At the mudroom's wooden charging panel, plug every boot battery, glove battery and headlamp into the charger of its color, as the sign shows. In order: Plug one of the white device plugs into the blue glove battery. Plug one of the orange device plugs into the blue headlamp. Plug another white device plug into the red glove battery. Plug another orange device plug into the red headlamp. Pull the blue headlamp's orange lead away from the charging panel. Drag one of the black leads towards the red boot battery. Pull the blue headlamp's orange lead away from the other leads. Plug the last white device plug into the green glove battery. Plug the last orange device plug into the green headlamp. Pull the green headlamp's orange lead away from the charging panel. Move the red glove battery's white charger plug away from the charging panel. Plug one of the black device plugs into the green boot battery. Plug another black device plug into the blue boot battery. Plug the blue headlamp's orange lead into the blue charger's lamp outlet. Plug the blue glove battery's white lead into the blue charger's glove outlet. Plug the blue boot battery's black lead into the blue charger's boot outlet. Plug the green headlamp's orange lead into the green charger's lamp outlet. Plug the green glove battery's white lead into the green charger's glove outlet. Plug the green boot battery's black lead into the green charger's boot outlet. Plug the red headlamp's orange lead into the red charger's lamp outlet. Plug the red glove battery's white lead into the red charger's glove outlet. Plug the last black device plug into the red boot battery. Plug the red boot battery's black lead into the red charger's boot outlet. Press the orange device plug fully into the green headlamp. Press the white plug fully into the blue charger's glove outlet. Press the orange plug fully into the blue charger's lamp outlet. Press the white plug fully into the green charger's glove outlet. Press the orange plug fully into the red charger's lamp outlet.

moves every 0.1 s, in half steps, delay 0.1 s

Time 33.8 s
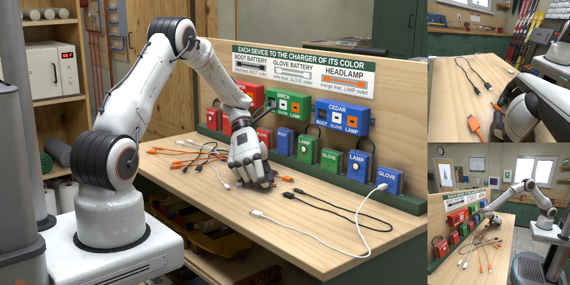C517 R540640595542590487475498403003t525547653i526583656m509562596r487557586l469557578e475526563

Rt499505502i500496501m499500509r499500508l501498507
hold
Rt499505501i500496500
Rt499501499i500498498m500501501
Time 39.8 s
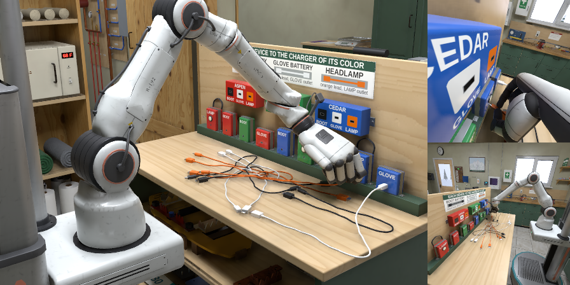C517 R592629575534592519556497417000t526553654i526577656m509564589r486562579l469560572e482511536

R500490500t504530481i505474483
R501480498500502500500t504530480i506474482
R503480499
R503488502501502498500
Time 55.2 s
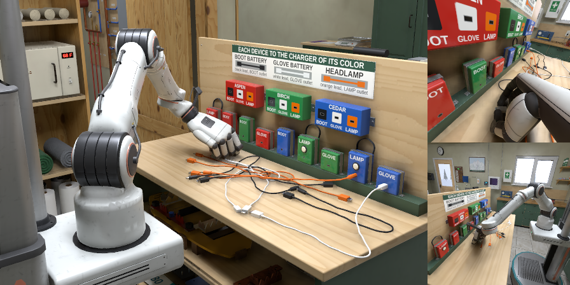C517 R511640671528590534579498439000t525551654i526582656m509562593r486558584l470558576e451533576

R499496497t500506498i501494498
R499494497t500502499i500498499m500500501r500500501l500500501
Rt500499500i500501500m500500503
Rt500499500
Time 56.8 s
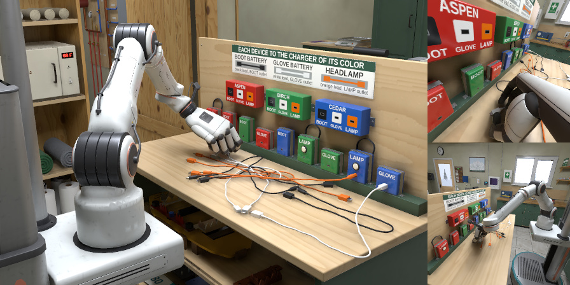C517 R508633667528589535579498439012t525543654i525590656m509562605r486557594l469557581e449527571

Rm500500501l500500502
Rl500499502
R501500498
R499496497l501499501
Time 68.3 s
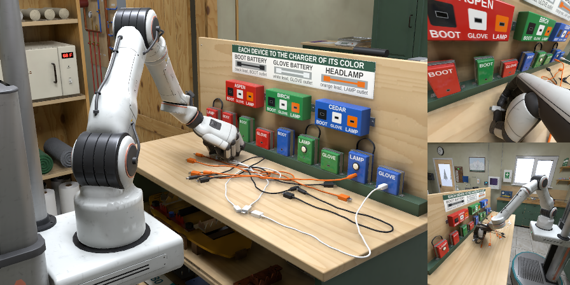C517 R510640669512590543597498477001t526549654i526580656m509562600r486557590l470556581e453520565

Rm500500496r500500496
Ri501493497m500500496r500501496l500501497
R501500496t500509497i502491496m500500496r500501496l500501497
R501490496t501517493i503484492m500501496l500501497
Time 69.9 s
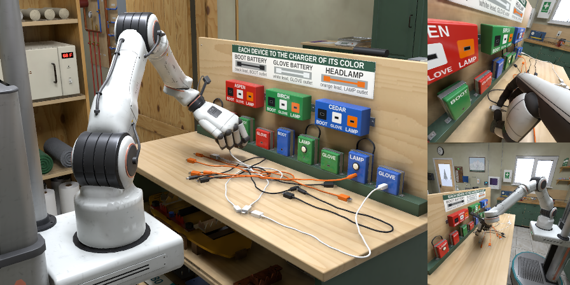C517 R518629658531590530570499428000t525550654i526580657m509564588r485561579l468560572e455525569

R523496472500536500500
R522494471499530502500
R522494471499522502500
R515496481500512500500t503522488i505479486
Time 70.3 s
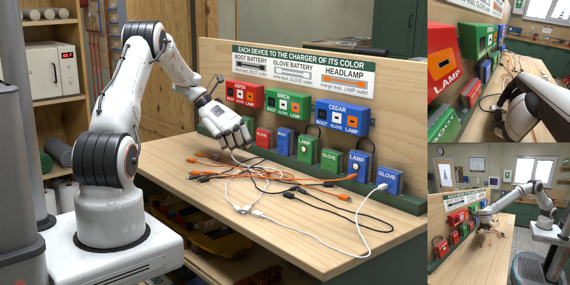C517 R524628652537591521551500414000t525550654i526580657m509564589r485561579l468560572e458529572

Rt503520490i504481488r500501499
R499498497t502516492i503485491m500501498r500501498l500501499
Rt501511495i502489494r500501498
R503496499m500500499r500501499l501500500
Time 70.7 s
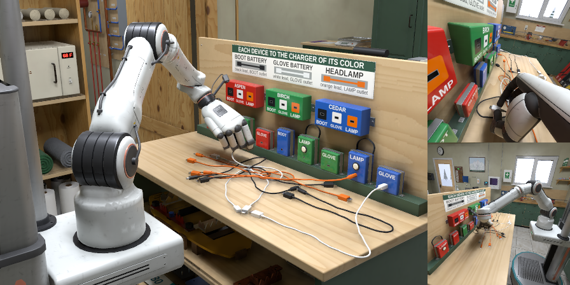C517 R525628650538590520548500412001t525550654i526580657m509565587r485561578l468560571e458529572

R523496513501502498500m500500501
R539498524502504497500
R529500517502504497500t501512494i502488493m500500502r500500501
R510498507t502515493i503486492
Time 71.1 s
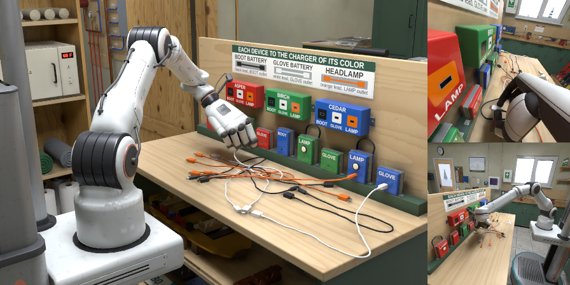C517 R531628654539590520546500411001t525550655i526580657m509565588r486562578l469560571e461535575

Rt502517492i503483491l501499501
Rt502513494i503487493m500500499r499500499
Rt501511495i502489494
R499498497
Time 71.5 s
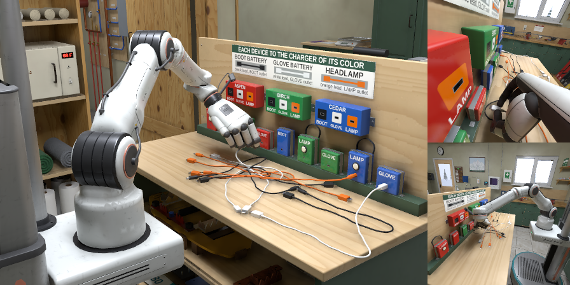C517 R531628654540590520546500411001t525550655i526580657m509565588r485562579l469559572e461535575

R501498498m500500501
R507496504501498498500
R513496509
R515498510
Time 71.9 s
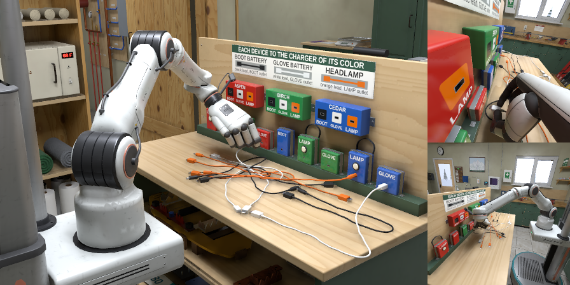C517 R532627655540589521546500411001t525550655i526580657m509565589r485561579l469559572e461536576

R513498506
R508496503
R506496502
R506498502
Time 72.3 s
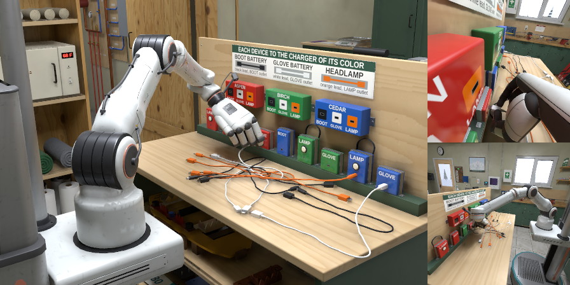C517 R534627657540589521546500411001t525550655i526580657m509565589r485561579l469559572e462538577

R508498503
Rt502514494i503487493r501500500
Rt503516492i503484491
Rt504518491i504482489
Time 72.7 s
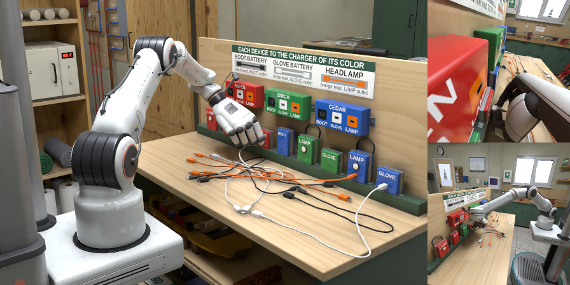C517 R535627658540589521546500411000t524550654i526580657m509565589r486561579l469559572e463538577

Rt504520490i504480488r499500500
R503500499t505526486i506475484
R504500501498502499500t506530483i507472480
R508500503t506531482i507470479
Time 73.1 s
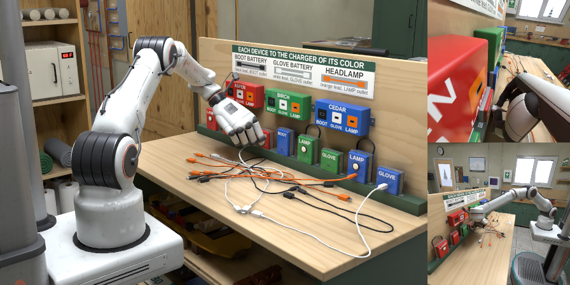C517 R535628658540589521546500411000t524550654i526580657m509565589r485561579l469559572e463539578

R509500504
R512500503i507470479
R513500506
R514500507500500500500
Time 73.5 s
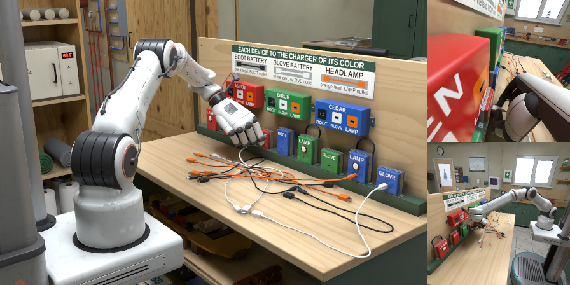C517 R535628658541589520545499411000t524551654i526580657m509565589r485561579l469559572e463541578

R514500507
R514498507t506530483
hold
hold
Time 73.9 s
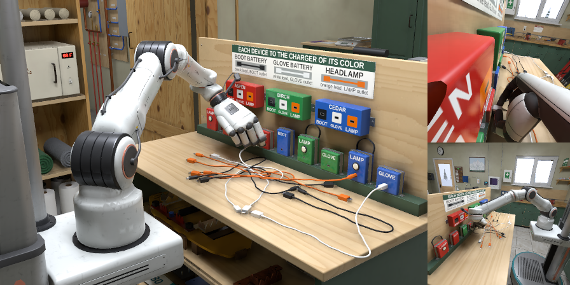C517 R536628658541589519545499411000t522552653i526580657m509565589r485561579l469559572e463542579

hold
R508498503
hold
R503498499
R499496497t505523489i505476485
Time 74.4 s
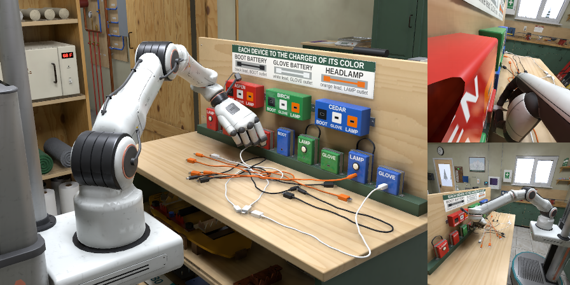C517 R537628659541589520545499411000t522552653i526580657m509565589r485561579l469559572e463542579

R499496497t502508497i502491496
R499496497t500499500i500501500l500500501
Rt500499500l500500501
Rt500498500i499502500l501500500
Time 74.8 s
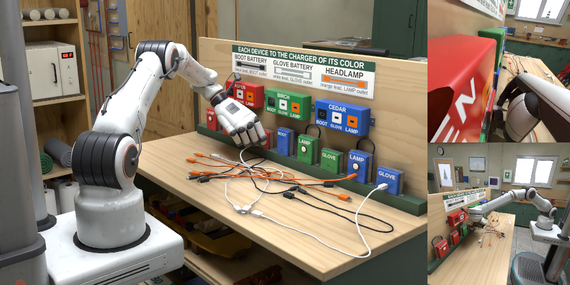C517 R537628659541589519545499411002t522550654i526582658m509565589r485561580l468559573e463541579

Rt500498499l501500500
Rt500496500i499505499m500499502r500499502l501499501
Rt502495501i500505499m500499508r500500505l500500504
Rt502498501m500499508r500497508l500499505
Rt502500501i500500499m499500509r500499504l502496506
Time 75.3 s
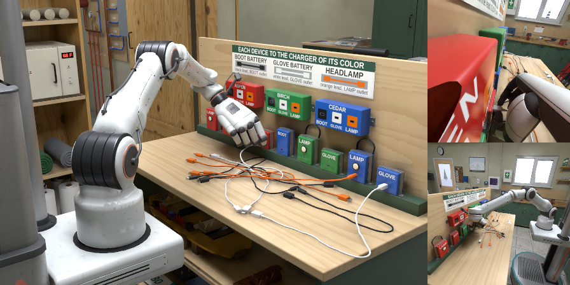C517 R537628659541589519545499411008t523546654i525587657m509563594r485560583l468559575e463541579

Rm499499507r501496506l501497506
Ri500499500m500500503r501497505l501499505
Rm500500503r500498504l500501504
Rm500500503r500500502l501500503
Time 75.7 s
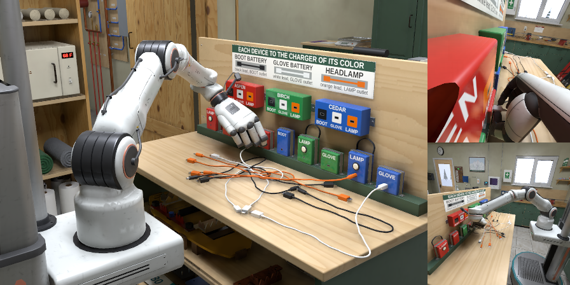C517 R537628659541589519545499411007t524546655i525587657m509563602r486556591l469556582e463541579

Rr500501502
R498498496m500500502r500501502
R493494493
R487488491m500500501
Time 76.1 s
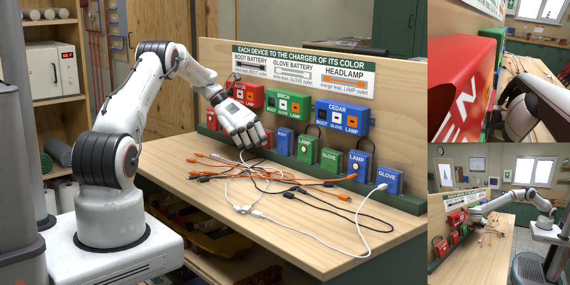C517 R536628658541589519545499411007t524546655i525587657m509562605r486557594l470555585e463541578

R480482487
R473476479
R464466471
R452458463
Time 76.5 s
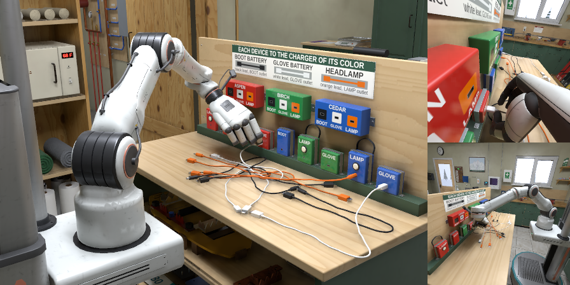C517 R530623655541589520545499411007t524546655i525587657m509562605r486557594l470555585e460533574

R442456454
R436460448
R441468451
R452474460
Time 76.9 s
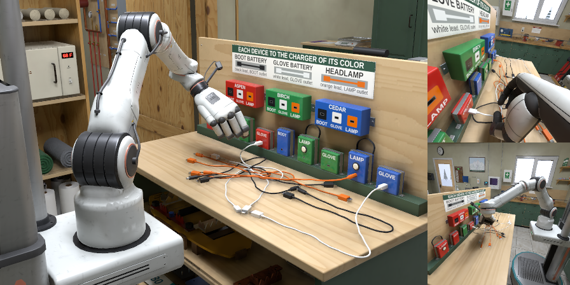C517 R518614645541589521546499411007t524546655i525587657m509562605r486557594l470555585e453520565

R474486478
hold
R501500496
hold
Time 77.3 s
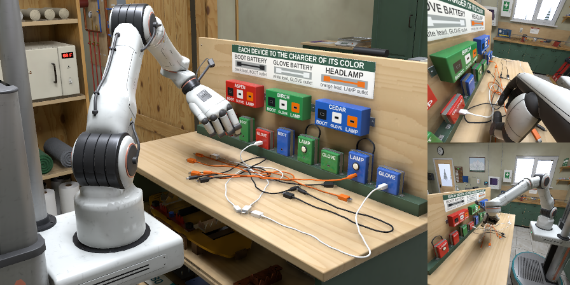C517 R514613642541589520545499411007t524546655i525587657m509562605r486557594l470555585e452518563

R499498497
B499505500
B497515500
B495527500
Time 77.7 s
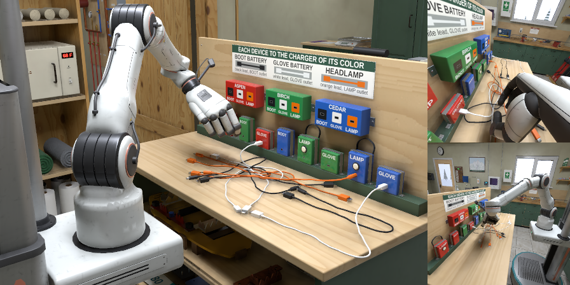C517 R513613644541589520545499411007t524546655i525587657m509562605r486557594l470555585e450518565

B494537500
B492545500
B491552500
B490558500
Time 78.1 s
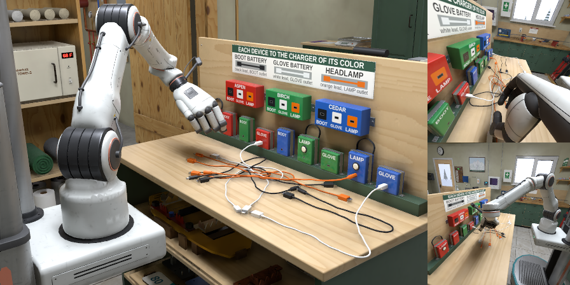C517 R499613657541589520545499411007t524546655i525587657m509562605r486557594l470555585e436518578

B489564500
B488566500
B488567500
B489565500
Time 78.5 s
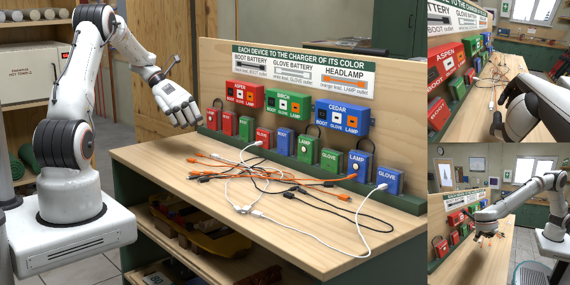C517 R478613677541589519545499411007t524546655i525587657m509562605r486557594l470555585e416518598

B489562500
B490557500
B491550500
B493542501
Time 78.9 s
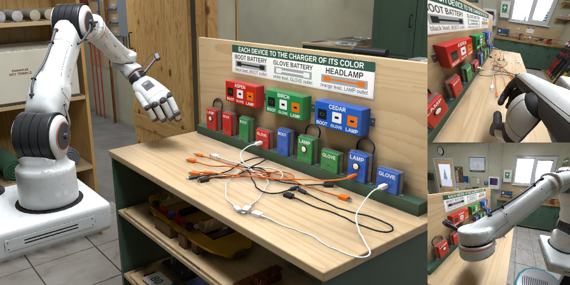C517 R460613695541589519545498411007t524546655i525587657m509562605r486557594l470555585e398518616

B494533501
B496523500
B498512500
hold
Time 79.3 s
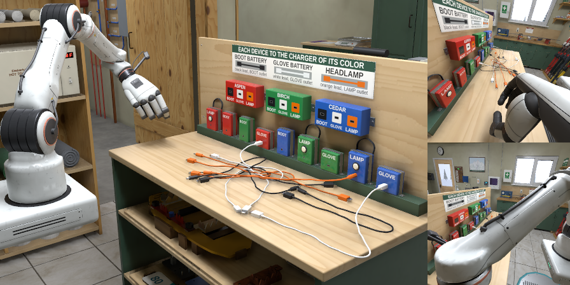C517 R452613703541589519545498411007t524546655i525587657m509562605r486557594l470555585e390518623

hold
hold
hold
hold
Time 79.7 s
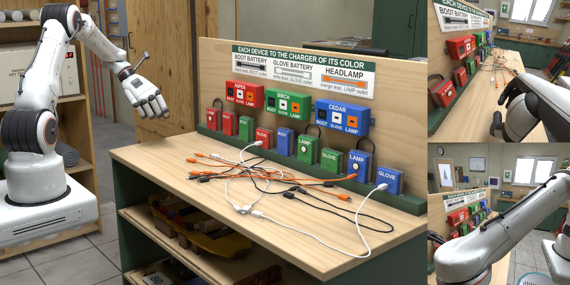C517 R452613703541589519545499411007t524546655i525587657m509562605r486557594l470555585e390518623

hold
hold
R509500487497484498500t500494500i499505500
R520502477493470496500t499489501i498511500
R525500471492464494500t498485504i497515504
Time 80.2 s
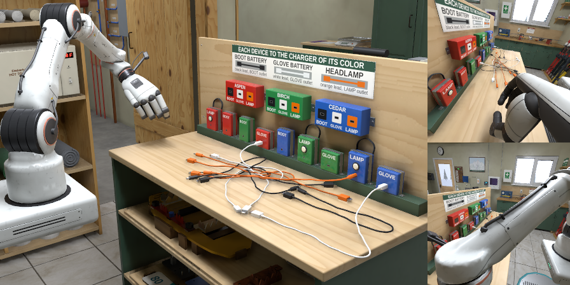C517 R453613701540589521552496415012t524543655i525590657m509562605r486557594l470555585e390515620

R523500472492464497500t496485513i497516514
R523500472492464497500t498486519i498509517
R527500470494464498500i500503511
R527500470494462498500i500503505
